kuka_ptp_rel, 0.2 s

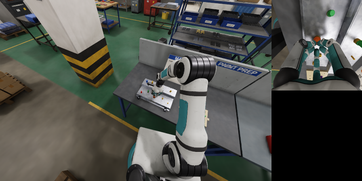R joints -14 39 105 3 37 75, 566 130 87, -2 2 -100, 44 -90 -3, 15, tips 0 -15 147, 15 -5 146, 9 13 146, -9 12 147, -14 -5 146. Torso joints 789. Base. Camera 15 206 866, 57 14 -81, 24 -97 0

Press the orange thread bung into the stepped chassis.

PTP_REL {A1 3.15, A2 -5.88, A3 6.82, A4 -0.73, A5 -5.46, A6 -0.65}
GRIP(20.0)
SET_thumb({thumb_x 0.0, thumb_y -0.9, thumb_z -0.5})
SET_index({index_x 1.1, index_y -0.1, index_z 0.6})
SET_middle({middle_x 0.1, middle_y 0.9, middle_z 0.7})
